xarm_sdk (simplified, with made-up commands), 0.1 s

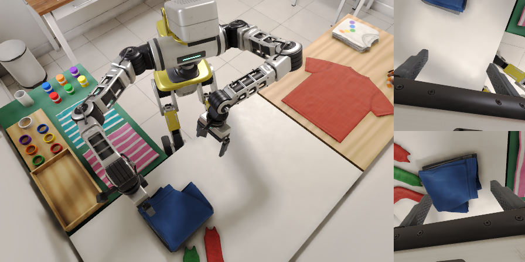R 559 -329 207, 8 4 -100, -91 -39 -9, 110. L 432 -37 196, 14 -20 -97, -91 -41 -4, 110. Base. Camera 862 -205 1061, -49 14 -86, 32 95 -3
right.set_servo_cartesian([559.2, -328.5, 206.9, -174.9, 0.1, -66.7])
right.set_gripper_position(848)
left.set_servo_cartesian([432.5, -37.4, 196.0, -177.4, -13.8, -66.1])
left.set_gripper_position(850)
base.move(0.0, 0.0, 0.0)

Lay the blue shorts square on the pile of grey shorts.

finish()
